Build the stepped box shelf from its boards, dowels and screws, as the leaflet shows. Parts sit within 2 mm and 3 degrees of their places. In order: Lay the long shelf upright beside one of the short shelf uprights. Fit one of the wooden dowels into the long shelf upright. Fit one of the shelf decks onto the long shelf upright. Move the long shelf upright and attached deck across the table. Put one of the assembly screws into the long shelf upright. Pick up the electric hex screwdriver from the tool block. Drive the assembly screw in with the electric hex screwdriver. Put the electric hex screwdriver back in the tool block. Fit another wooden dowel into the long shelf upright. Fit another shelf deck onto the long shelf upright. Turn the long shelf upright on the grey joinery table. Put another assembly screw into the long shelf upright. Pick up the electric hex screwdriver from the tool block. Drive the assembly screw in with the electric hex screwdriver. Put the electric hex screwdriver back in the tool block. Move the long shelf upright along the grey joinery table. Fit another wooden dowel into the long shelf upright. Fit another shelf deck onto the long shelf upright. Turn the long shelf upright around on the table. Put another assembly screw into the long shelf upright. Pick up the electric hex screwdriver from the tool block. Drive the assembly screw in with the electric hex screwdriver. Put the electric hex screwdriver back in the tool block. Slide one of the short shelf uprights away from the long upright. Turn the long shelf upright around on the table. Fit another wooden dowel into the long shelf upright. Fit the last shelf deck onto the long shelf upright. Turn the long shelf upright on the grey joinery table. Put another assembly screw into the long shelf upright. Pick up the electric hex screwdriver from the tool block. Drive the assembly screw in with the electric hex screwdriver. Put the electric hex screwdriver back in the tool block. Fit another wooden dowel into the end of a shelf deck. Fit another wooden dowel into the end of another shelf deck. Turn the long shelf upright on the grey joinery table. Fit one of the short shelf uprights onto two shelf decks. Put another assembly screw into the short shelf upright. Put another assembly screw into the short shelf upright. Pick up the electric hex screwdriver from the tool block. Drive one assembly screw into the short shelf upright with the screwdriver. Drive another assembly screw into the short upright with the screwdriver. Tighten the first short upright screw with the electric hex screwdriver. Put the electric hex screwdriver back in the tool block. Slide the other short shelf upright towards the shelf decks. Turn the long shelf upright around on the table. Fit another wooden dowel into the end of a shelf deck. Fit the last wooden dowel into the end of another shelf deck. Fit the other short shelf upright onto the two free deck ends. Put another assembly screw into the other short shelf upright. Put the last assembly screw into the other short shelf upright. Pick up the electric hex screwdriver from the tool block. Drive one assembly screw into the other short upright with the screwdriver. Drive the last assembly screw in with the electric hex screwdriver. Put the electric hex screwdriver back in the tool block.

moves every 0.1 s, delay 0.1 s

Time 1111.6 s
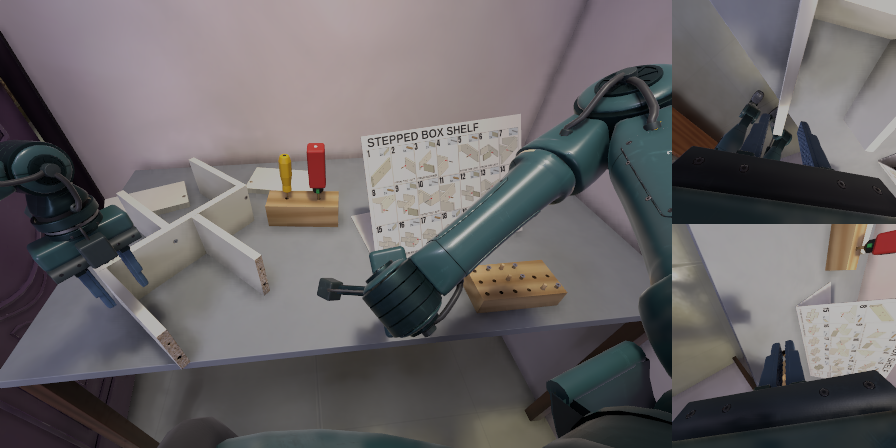C541 R521606332510576564474440575006e576532330 L418602324512599490561501579040e386526262 E478542

R461508492498469486500
R461509492499469487500e459491505
R461510492499469487500e460492502
R460511492500469487500
R460513491501469487500
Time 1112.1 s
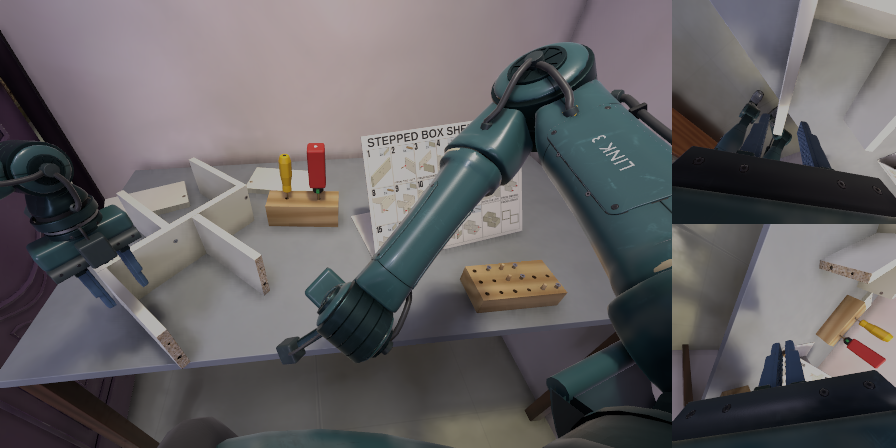C541 R502610328494577564427453550006e555528334 L418602324512599490562500579040e386526262 E478542

R460514491502468487500
R460515490504468487500
R460516490505469488500
R460518490505469488500
R459519490505469488500e462500488
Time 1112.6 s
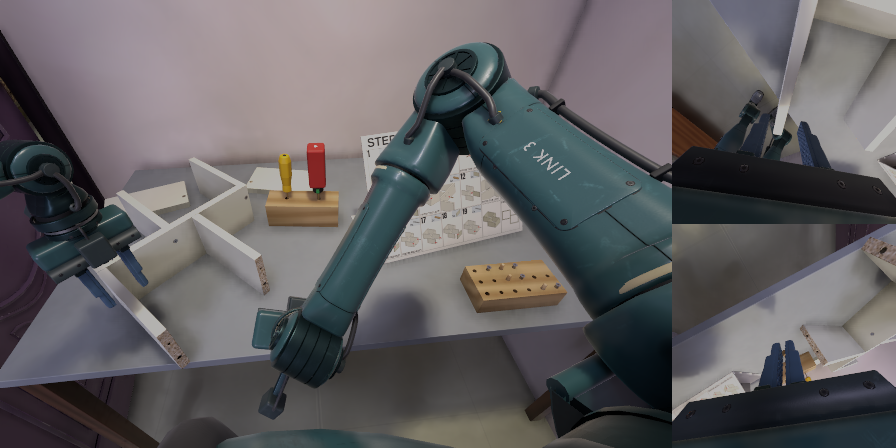C541 R480618323477576560403474496006e533528331 L418601324512599490562500579040e386526261 E478542

R459521489507469489500e461502486
R460521488509468490500e464507485
R461522488510469491500e476520490
R462521489511471493500e488531496
R469517491510476495500e495530498 Le500499500
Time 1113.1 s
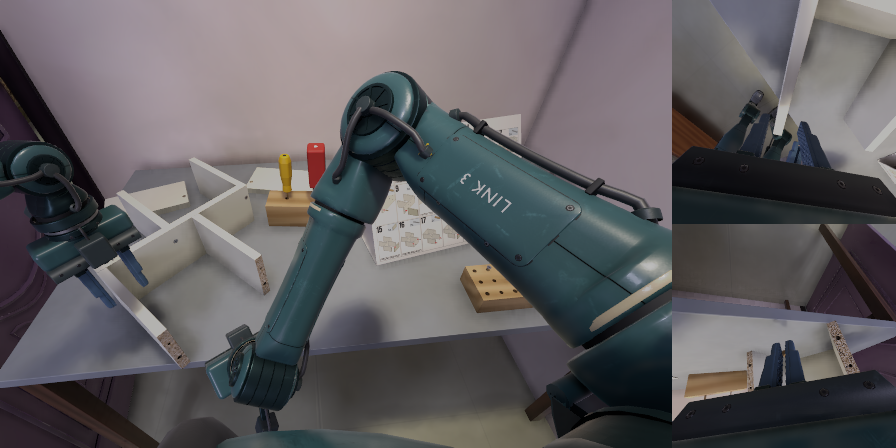C541 R455630316458574552423501436006e515532324 L418602324512599490562500579040e386526262 E478542

R478512494508482497500e496522497
R489506497505491499500e499511499
R497502499502497500500e502505501
Re502502501
hold
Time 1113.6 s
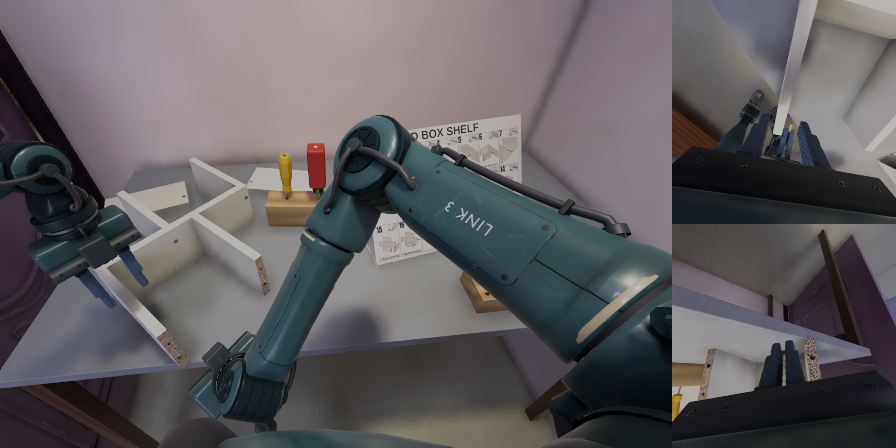C541 R447635314449570550439512421006e513542323 L418602324512599490562500579040e386526261 E478542

hold
hold
hold
R500500501
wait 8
L499514500500499500500
